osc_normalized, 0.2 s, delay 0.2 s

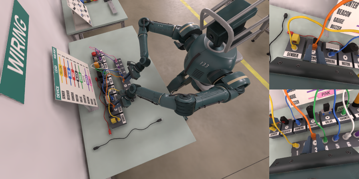R 538 -166 907, 77 2 -64, 1 -100 -1, 15. L 665 13 908, 72 -1 -69, -1 -100 1, 15. Base. Camera 615 372 1740, -12 -46 -88, -94 34 -5

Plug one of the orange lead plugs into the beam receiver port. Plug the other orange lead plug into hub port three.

[0.003, 0.001, 0.001, 0.000, 0.000, 0.000, 1.00, 0.002, 0.001, -0.001, 0.000, 0.000, 0.000, 1.00, 0.000, 0.000, 0.000]
